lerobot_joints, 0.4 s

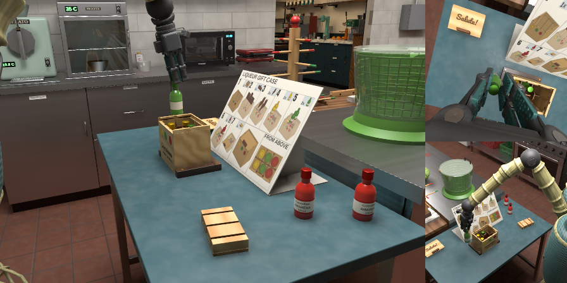R joints 147 0 18 103 -29 -40 68, 765 -86 254, 18 -10 -98, -52 -85 -1, 22. Torso joints 643. Base. Camera -126 -859 417, 77 55 -32, 57 -82 -2
{"j1.pos": 147.0, "j2.pos": 0.2, "j3.pos": 18.2, "j4.pos": 103.0, "j5.pos": -29.3, "j6.pos": -40.0, "j7.pos": 67.9, "grip.pos": 19, "t1.pos": 642.9, "forward.pos": 0.0, "left.pos": 0.0, "turn_left.pos": 0.0}

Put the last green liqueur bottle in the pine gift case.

{"j1.pos": 157.3, "j2.pos": 5.1, "j3.pos": 16.0, "j4.pos": 115.0, "j5.pos": -30.3, "j6.pos": -39.2, "j7.pos": 66.7, "grip.pos": 0, "t1.pos": 642.5, "forward.pos": 0.0, "left.pos": 0.0, "turn_left.pos": 0.0}
